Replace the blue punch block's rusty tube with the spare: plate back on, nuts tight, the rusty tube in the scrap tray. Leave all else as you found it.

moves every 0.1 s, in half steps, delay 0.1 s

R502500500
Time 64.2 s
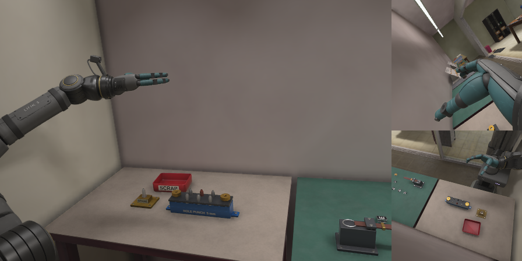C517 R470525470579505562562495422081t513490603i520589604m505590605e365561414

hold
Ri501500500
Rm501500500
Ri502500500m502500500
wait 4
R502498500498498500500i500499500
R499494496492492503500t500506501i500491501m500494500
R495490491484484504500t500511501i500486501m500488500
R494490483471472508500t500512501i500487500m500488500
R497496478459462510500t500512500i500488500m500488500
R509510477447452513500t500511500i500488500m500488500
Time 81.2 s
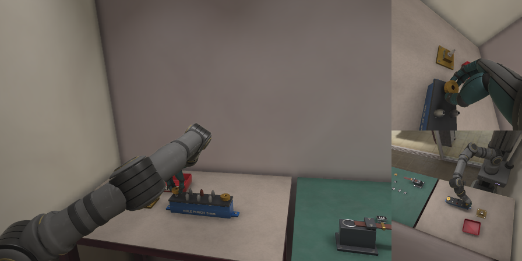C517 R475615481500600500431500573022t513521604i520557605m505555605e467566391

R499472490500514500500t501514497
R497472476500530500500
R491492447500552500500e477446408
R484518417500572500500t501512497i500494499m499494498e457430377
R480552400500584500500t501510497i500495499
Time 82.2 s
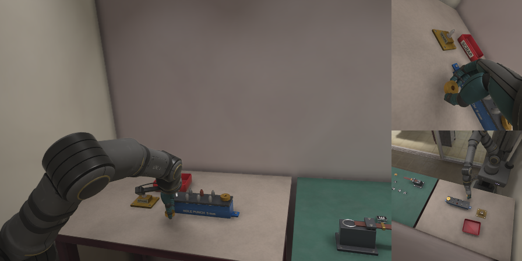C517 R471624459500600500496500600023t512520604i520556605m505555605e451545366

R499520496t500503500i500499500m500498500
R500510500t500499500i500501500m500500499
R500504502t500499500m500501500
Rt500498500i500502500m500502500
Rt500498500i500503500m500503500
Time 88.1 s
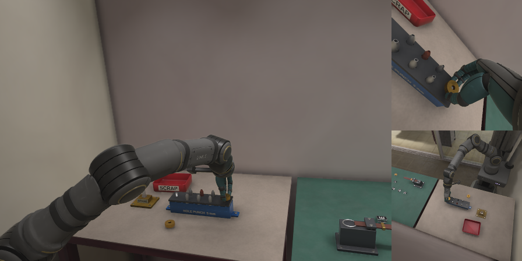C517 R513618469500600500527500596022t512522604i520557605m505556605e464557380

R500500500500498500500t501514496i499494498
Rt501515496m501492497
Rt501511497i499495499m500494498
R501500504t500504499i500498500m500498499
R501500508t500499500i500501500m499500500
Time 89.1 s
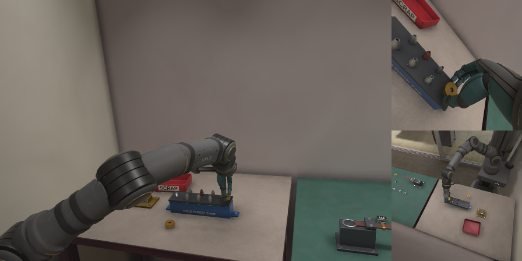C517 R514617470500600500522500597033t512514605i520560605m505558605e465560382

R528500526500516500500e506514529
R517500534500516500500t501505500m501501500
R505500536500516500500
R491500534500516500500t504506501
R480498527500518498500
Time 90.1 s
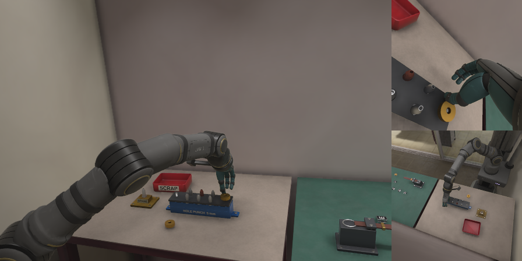C517 R514617478500600500544500590030t515521604i520564605m506564605e462556389

R503500461500516500500t498492501
R515500464500516500500t496492500
R528500470500516500500t494494500
R534500485500516500500t493498500
R538500499500516500500t494501500
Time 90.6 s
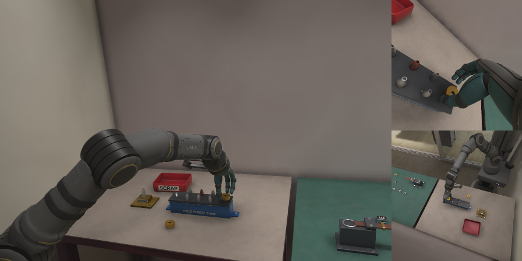C517 R514617471500600500554500584040t517511605i520564605m506564605e458550386

R534500513500516500500t496503500
R530498524500516500500t497505499
R517498532500516500500t499506499
R505498534500514500500t501506500
R490500530500516500500t504505500
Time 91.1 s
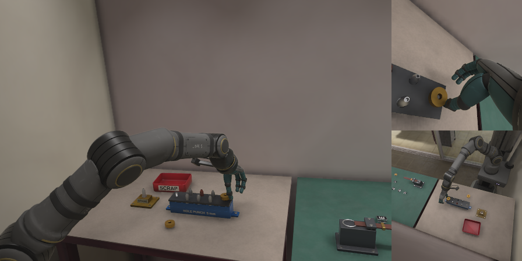C517 R520617472500600500563501578040t508511604i520564605m506564605e459553391

R479500523500516500500
R467500511500516498500t506501500
R463500497500516498500t506498501
R467500480500516500500t505495501
R475502469500516500500t502492501
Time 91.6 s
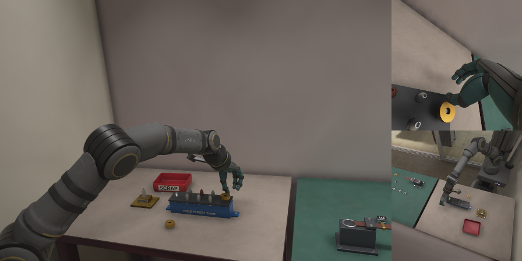C517 R518617477500600500571500570029t512522603i520564605m506564605e455550396

R491500461500516500500t499491501
R501500462500516500500t497492501
R506500471t495493501
Rt494497500
Rt494500500
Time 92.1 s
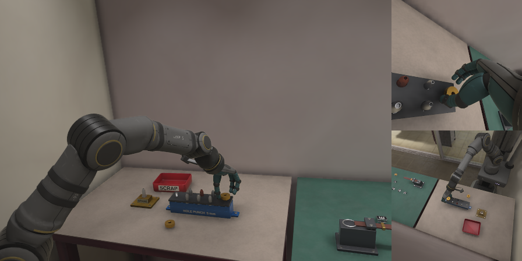C517 R514617471500600500579500561040t517511605i520564605m506564605e450544394

Rt495502500
Rt496503500
Rt497504500
Rt498505499
Rt499505499
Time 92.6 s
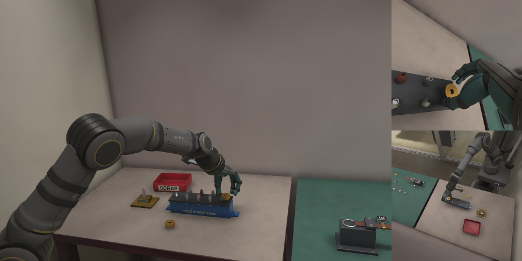C517 R514617470500600500580500561040t511511605i520564605m506564605e450544394

Rt500505499
Rt501506499
R506498497500504500500e505504495
R517498492500510500500t501507500e506506497
R529498490500516500500t501507500
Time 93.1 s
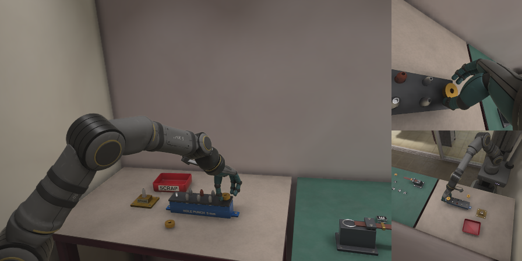C517 R514617470500600500580500560039t511512604i520564605m506564605e450544393

R537498493500518500500
R537500505500520500500t502508499
R533500518500520500500t503508499
R524500525500520500500t504506499
R510500531500520500500
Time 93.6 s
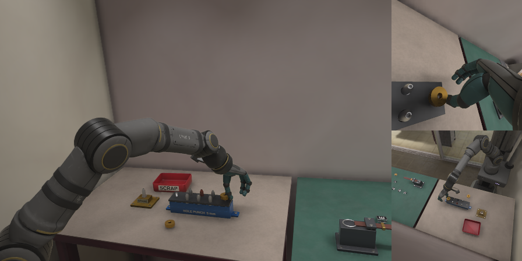C517 R522617470500600500587500549032t511519604i520564605m506564605e452547396

R496498529500520500500t503500501
R485500522500520500500t502497501
R476498513500520498500t501496501
R468498502500520498500t500495501
R466500491500520498500t499494501
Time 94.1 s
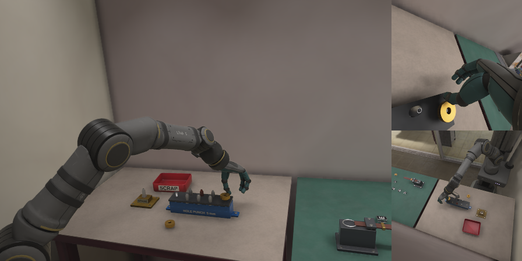C517 R520617475500600500594500535031t515521604i520564605m506564605e451549402

R470500476500520500500t498493501
R481500466500518500500t496493500
R495500462500514500500t495495500
R509500464500510500500t495498499
R522500469t496501499
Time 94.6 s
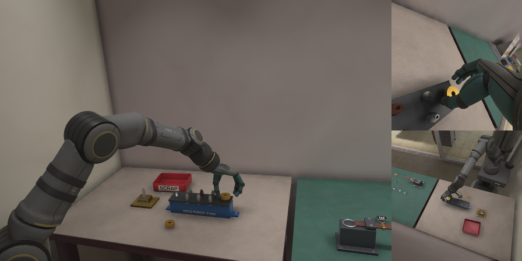C517 R515617470500600500597500523041t514510605i520564605m506564605e445544402

R529500480t497503499
R536498495t499505500
R536500509t501505500
R529498522t502505500
R526500525t503504500
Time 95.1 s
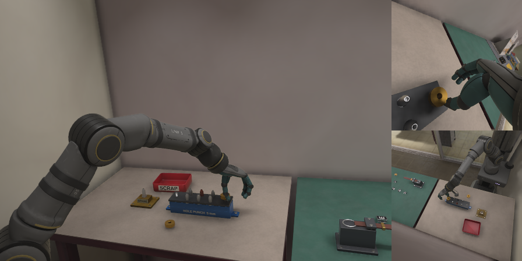C517 R522617467500600500598500521038t509514604i520564605m506564605e448546401

R525500521t504502500
R522500501t504500501
R507500477t502499501
R487500461
R466498460t500499500
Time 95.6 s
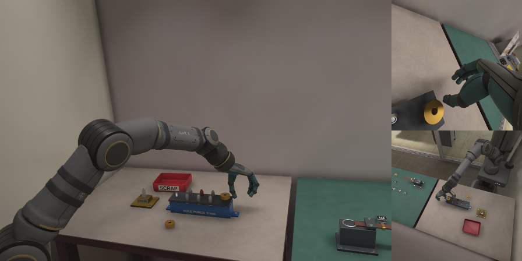C517 R525617468500600500598500521035t513516605i520564605m506564605e451549403

R452498472
R446500491
R447500509498504500500
R457500528498512500500e488498514
R472498532500518500500t500505500i500496500m500495500
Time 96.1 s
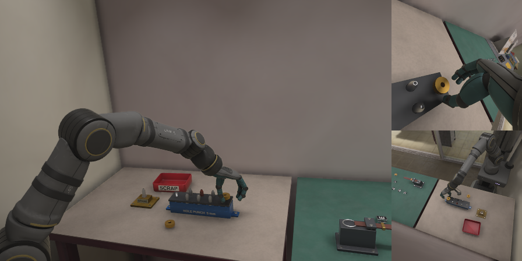C517 R515617465500600500598500520036t513515605i520564605m506564605e444542400

R485500526
R494500515500508502500t500505500i500496500m500495500
Rt500504500i500496500m500496500
Rt500503499i500499500m500498499
Rt501514496i499495499m499494497
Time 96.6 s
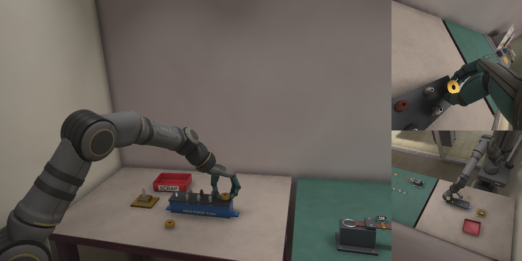C517 R512617469500600500599500513025t513520605i520558605m506558606e444543403

R502498500500486500500t502524491i499490497m499489495
R502498500500458500500t502524491i499489497m499489496
R502498500500426500500i499489497m500488496
R502500500500396500500t502522492
R500500500500378500500t502520494i498491498m500490497
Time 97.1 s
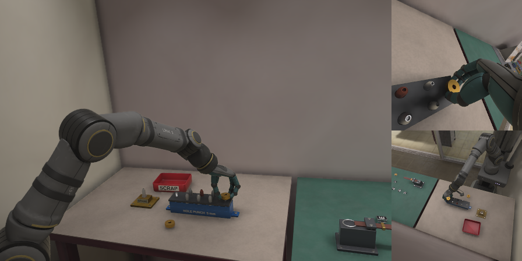C517 R512617469499600499592501538021t513523604i520557605m505557605e444542399

R502498500502368500500t501516495i498493498m500492497e598564391
R502496500504372499500t501513496i499494499m500493498
R504494499504384501500t501511497i499495499m500494498
R504492499504410501500t501510498m500495499
R502490500502446502500t501509498i499495499
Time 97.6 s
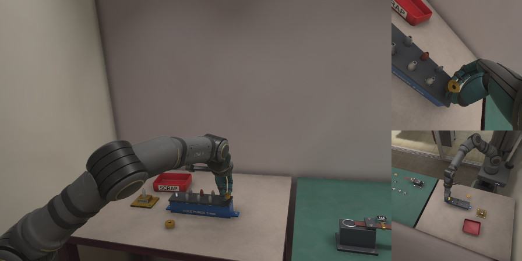C517 R512617469500600499528501596022t513523604i520558605m505557605e462554381

R500490500502476500500
Ri500496499
Rt500509498
hold
hold
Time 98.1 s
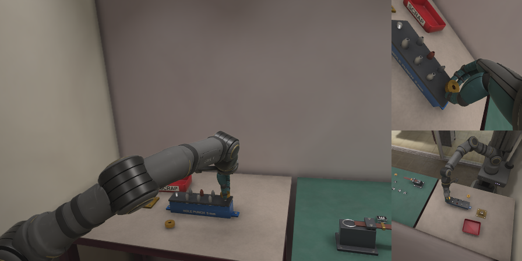C517 R513615468500600500512500599023t513522604i520558605m505557605e466561380

R500490500
R500480498
R495472491500506500500
R489472477500512500500
R475494449500520500500
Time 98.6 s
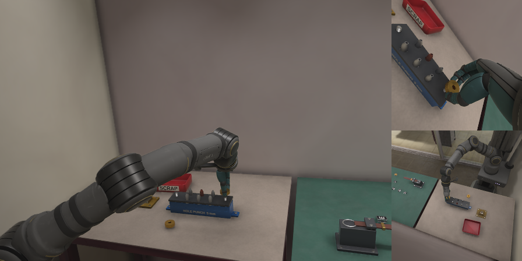C517 R512612468500600500513500599023t513522604i520557605m505557605e465560379

R463522420500524500500
R454556405500528500500
R457574407500530502500
R466578430498526502500
R477572453498520502500
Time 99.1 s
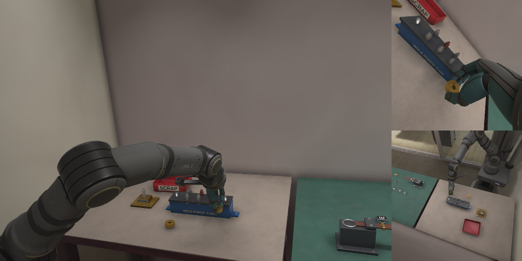C517 R505620451500600501532499595023t513522604i520557605m505557605e456549366

R489554477498512500500
R495536491t501507499i499497500m500496499
R498520498500502500500t500502500i500499500m500499500
Rt500499500i500501500m500501500
R500504502t500499500m500501500
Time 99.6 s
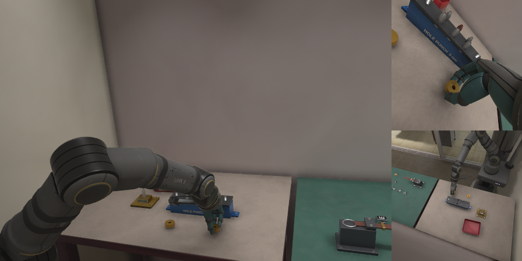C517 R502630447500600500539500592024t513521605i520558605m505558606e454547365

Rt500498500i500502500m500502500
Rt500498500i500503500m500503500
Rt500494500i500506500m500506500
Ri500504500
hold
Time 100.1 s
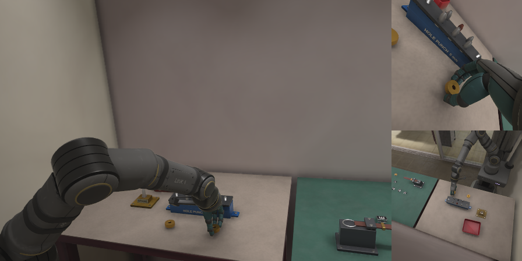C517 R502630447500600500539500592034t512517605i520563605m505563606e454548365

Ri500501500
R500498500e503504494
R500488500
R500474502t500498500i500502500m500502500
R497454510t500492500i500508500m501507500
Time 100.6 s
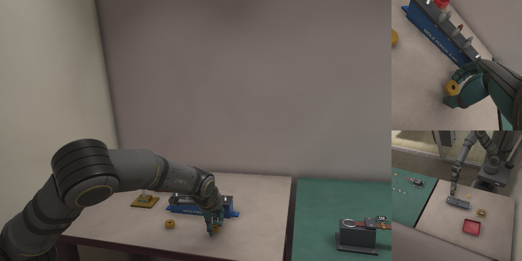C517 R502629447500600500539500592038t512514605i520564605m505565606e454548365

R495436521500498500500t500487500i500513500m500513500
R488418542500496500500t500488500i500512500m500512500
R480406561500494500500
R475404580500494500500
R472412591500494500500
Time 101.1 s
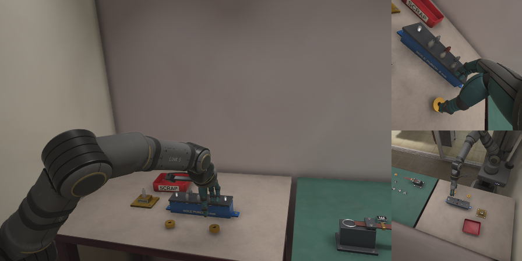C517 R500614454500600500537500593065t512501605i520579605m505579606e451544367

R472438591500494500500
R473468584500494500500
R479506570500494500500
R485538553500494500500
R491560534
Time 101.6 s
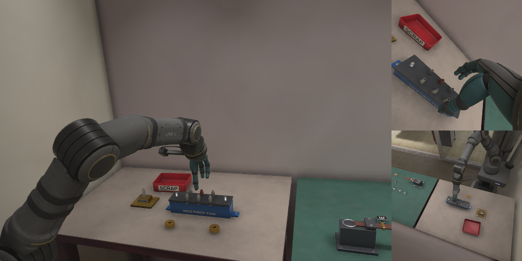C517 R495605471500600500533500595067t512500605i520579605m505579606e451543378

R495568519500496500500
R497562508
R498550502
R500536500
R500528500t500502500i500497500m500498500
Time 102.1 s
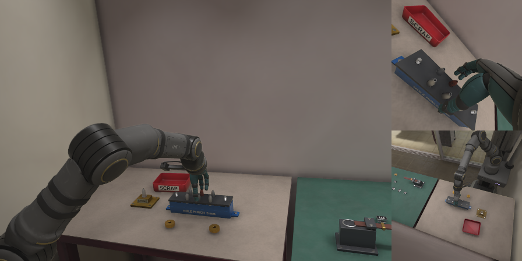C517 R494618475500600499531501595067t512500605i520579605m505579606e455547382

R500518500t500504500i500495500m500496500
Ri500495500m500496500
Rt500504500i500495500m500495500
Rt500504500i500495500m500495500
Rt500504500m500496500
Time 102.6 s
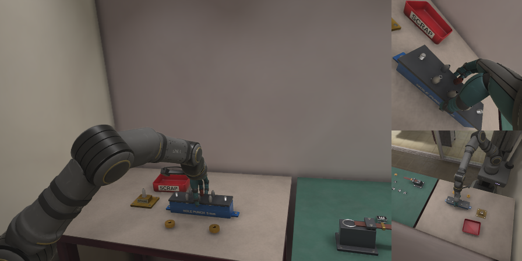C517 R494621475500600500530500595057t512504605i520573605m505574606e456548383

Rt500499500i500499500m500500499
Rt501514500i499493500m500493499
Rt502529496i499486499m500486497
Rt503537491i498481497m500482496
Rt502534492i498483497m500484496
Rt502531494
Rt501525496i499486499m500487498
Rt501519498i500490500m500490499
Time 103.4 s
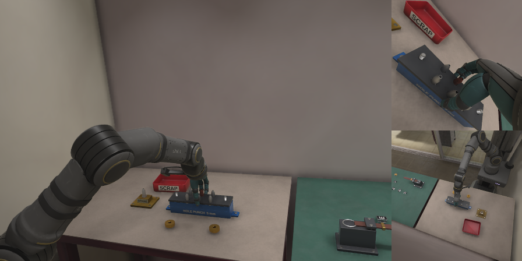C517 R494621475500600500530500595051t513508605i520571605m505571605e456547383

Rt500514499i500492500m500493499
Rt500510499i500494500m500495499
Rt500508499
R500494500t501514499i499492500m500493499
R500488500t501517498i499491499m499492498e503502494
R500478500m499492499
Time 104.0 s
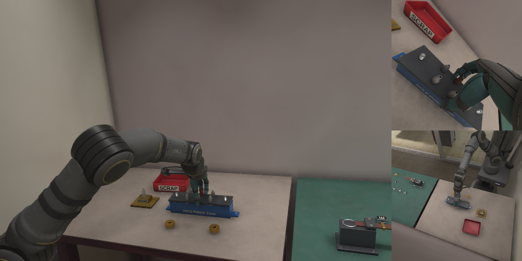C517 R494620475500600500531500595052t513506605i520571606m506571605e456547383

R502472500
R500464500t501515499m500493499
R500458500t500513499i499493500m500494499
R500460500t500512500
R500474500t500511500i500494500m500495500
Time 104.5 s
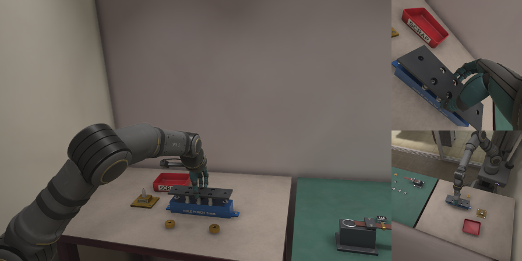C517 R494614475500600500531500595052t513506604i520571605m505571605e455547382

hold
Rt501515499i500493499m500493499
Rt501518498i499491499m500492498
hold
R499492496t501516499i499492500
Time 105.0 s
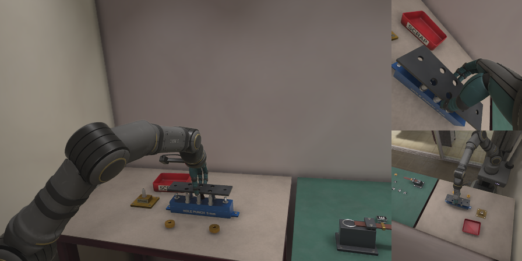C517 R494612475500600500531500595052t512506605i520570605m505570605e454546381

R496482486t501515499m500493499
R489476465t501514499i499493500m500494499
R481478436t501513499
R472496417500498500500
R471518409t501514499
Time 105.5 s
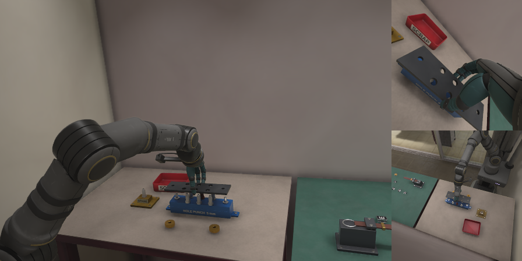C517 R492609470500600500531500595052t512506605i520571606m505571605e451543377

R473546419
R479570434
R486580456
R492578475
R496560488
